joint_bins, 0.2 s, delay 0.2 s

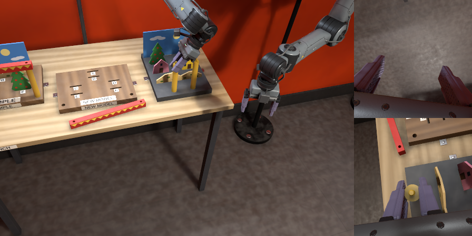R joints 3 65 -64 122 -57 -85 13, 196 -393 982, 24 -52 -82, -91 -42 0, 23. L joints 9 -7 -41 85 2 -96 39, 388 -53 990, 0 0 -100, 0 100 0, 94. Torso joints 676. Base. Camera 1276 -285 1847, -67 -5 -74, -14 99 6

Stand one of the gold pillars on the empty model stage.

90 128 174 138 134 123 105 0 128 128 128 128 128 128 128 255 128 128 128 128
